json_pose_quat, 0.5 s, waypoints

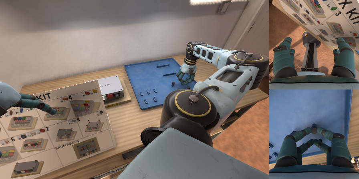R 117 -724 38, -4 7 -100, -89 -46 0, 10, tips 18 -13 129, 19 14 130, -19 4 127, -19 -5 127. L 408 -53 266, 0 0 -100, 0 -100 0, 112, tips 19 66 131, 19 -66 131, -19 -66 131, -19 66 131. Base. Head -59 45. Camera 93 -73 544, 36 -60 -71, -86 -51 0
{"right": {"position": [0.117, -0.724, 0.038], "rotation": [0.020, -0.853, 0.520, 0.035], "gripper": 0.010, "thumb": [0.018, -0.013, 0.129], "index": [0.019, 0.014, 0.130], "middle": [-0.019, 0.004, 0.127], "ring": [-0.019, -0.005, 0.127]}, "left": {"position": [0.408, -0.053, 0.266], "rotation": [0.001, -1.000, 0.000, 0.001], "gripper": 0.112, "thumb": [0.019, 0.066, 0.131], "index": [0.019, -0.066, 0.131], "middle": [-0.019, -0.066, 0.131], "ring": [-0.019, 0.066, 0.131]}, "base": [0.000, 0.000, 0.000], "head": [-1.031, 0.786]}

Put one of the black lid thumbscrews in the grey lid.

{"right": {"position": [0.127, -0.712, 0.098], "rotation": [0.022, -0.882, 0.469, 0.030], "gripper": 0.000, "thumb": [0.018, 0.015, 0.113], "index": [0.019, -0.029, 0.097], "middle": [-0.019, -0.028, 0.101], "ring": [-0.019, 0.027, 0.100]}, "left": {"position": [0.409, -0.053, 0.266]}}
